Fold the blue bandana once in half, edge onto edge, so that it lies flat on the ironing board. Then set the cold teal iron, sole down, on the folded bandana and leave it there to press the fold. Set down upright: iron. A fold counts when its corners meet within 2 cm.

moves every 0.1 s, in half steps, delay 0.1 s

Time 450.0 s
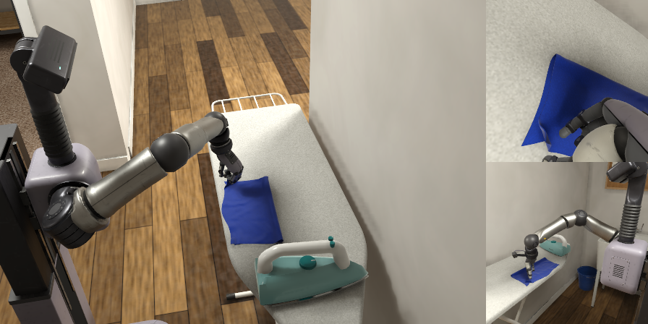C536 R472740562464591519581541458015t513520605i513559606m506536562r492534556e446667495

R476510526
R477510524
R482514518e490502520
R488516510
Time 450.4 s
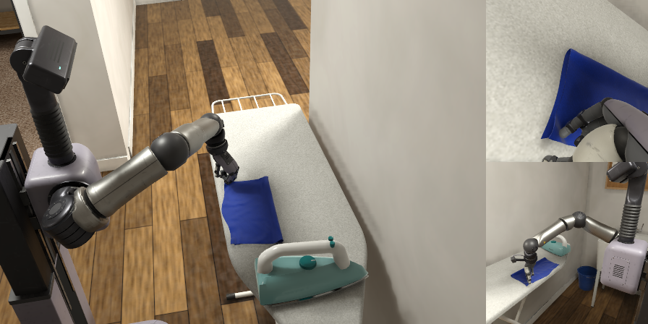C536 R468743566464591519581541458015t513520605i513559606m506536562r492534556e445668499

R495514506
R497506501
R498492499
R502472496
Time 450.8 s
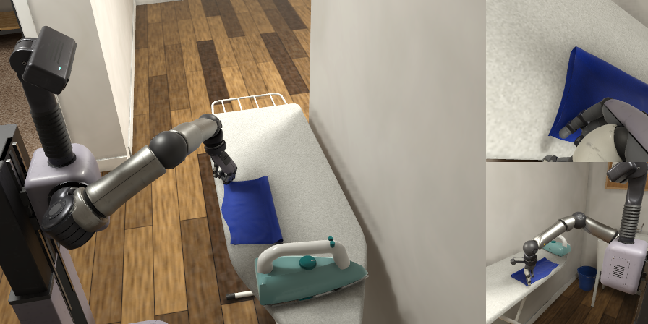C536 R467744567464591519581540458015t513520605i513559606m506536562r492534556e444668500

R514448485i500500499
R524434474
R521446475
R512470484
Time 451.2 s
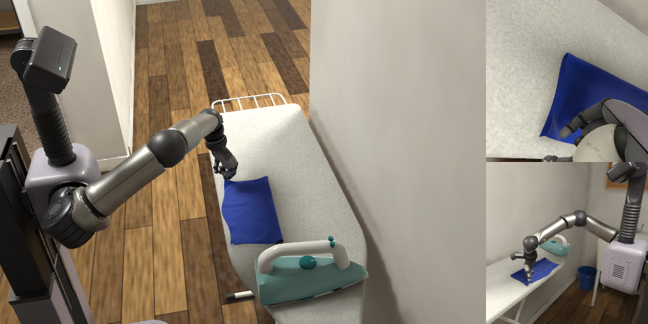C536 R469738565464591519581541458015t513520605i513559605m506536562r492534556e444665497

Ri500500501
hold
hold
hold
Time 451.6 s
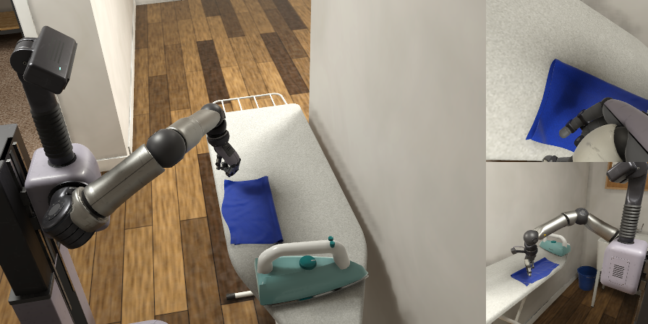C536 R471734563464591519581541458015t513520605i513559606m506536562r492534556e444664495

Rt500499500i500501500m500500501
Rt499493501i500509501m499499508r500499504
Rt499482501i501517501m498510528r499501520
Rt500474499i502525499m497535540r498522542
Rt501476497i503519498m498547534r498546543
Ri504514497m500540516r499554526
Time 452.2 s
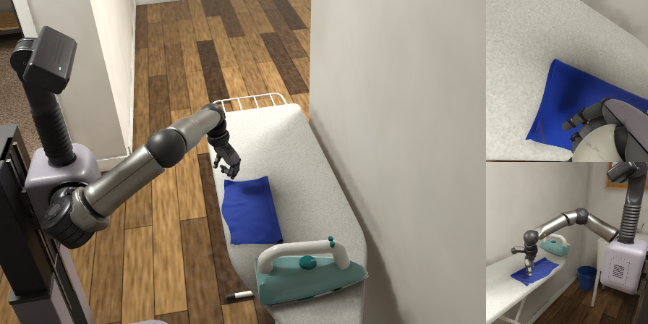C536 R471734563464591519581541458042t512505606i514575607m504544589r491534577e444664495

Rm501522502
Rm501513499
Rr500507498
hold
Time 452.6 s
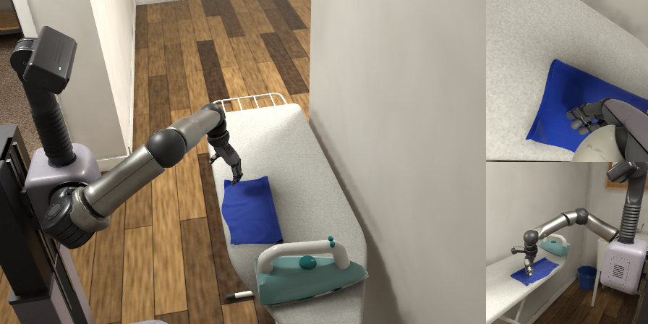C536 R471734563464591519581541458081t513490603i517589604m504585605r490587603e444664495

R502496496t500508501i500492501m500494500r500497499
R509480482498506499500m500494500r500495500
R518462464499512497500t499507501m500494500r500495500
R527440446497520496500m500496500r500495500
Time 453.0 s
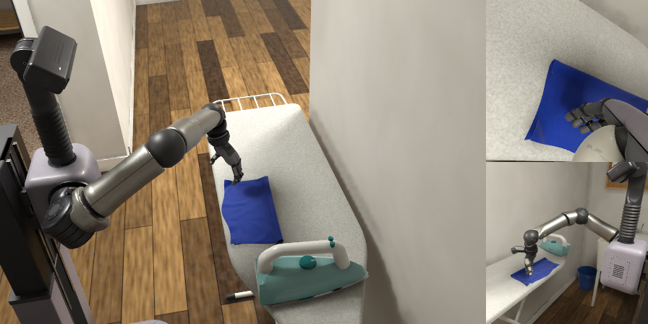C536 R471733563464591519581541457076t513495604i517583605m504585605r490586602e444663495

R535424433496526496500
R542408420495530497500
R546400411493532496500
R549396406493534496500
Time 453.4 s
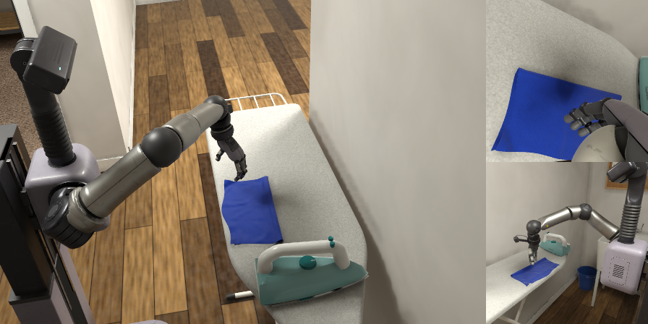C536 R476721553468592521575538446071t512498604i517581605m504581605r490581602e443657487

R550398402493536496500e479460452
R553408397493536496500
R558424388493536496500
R562446379493536496500
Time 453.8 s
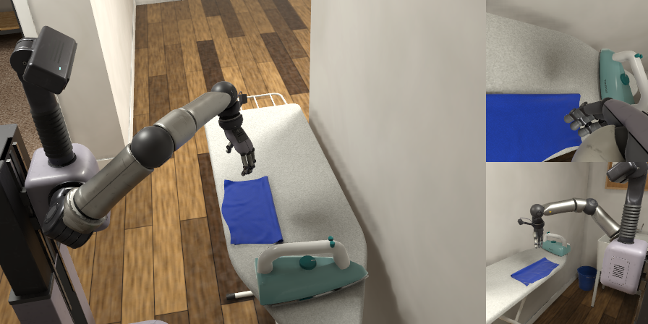C536 R485704537475594524563535431071t512498604i517581605m504581605r490581602e440651478

R566466372494536495500
R567482368494536495500
R570492367492536494500
R570496367491536496500
